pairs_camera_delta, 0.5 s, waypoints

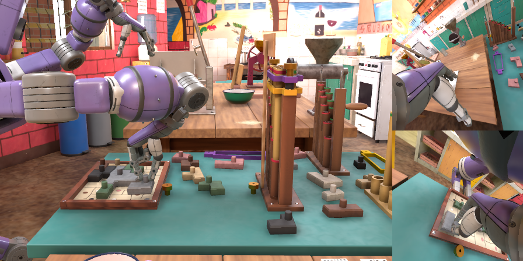R -119 104 898, 1 97 22, -98 -3 19, 3, tips 15 33 124, 16 57 126, 7 45 62, -10 43 56. L -205 -264 1308, 1 97 22, -88 12 -45, 96, tips 15 12 123, 21 -106 124, 4 -106 125, -13 -107 122. Base. Camera 1128, -1 -97 -22

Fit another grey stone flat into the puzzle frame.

R: position x=+0 y=+7 z=+2 rotation rx=-2.5 ry=-0.5 rz=+2.8 grip=-3 thumb thumb_x=+1 thumb_y=+14 thumb_z=-5 index index_x=+2 index_y=-14 index_z=-5 middle middle_x=+0 middle_y=+0 middle_z=+0 ring ring_x=+0 ring_y=+0 ring_z=+0 | L: position x=+0 y=+0 z=+0 | base forward=+0 left=+0 turn_left=+0.0
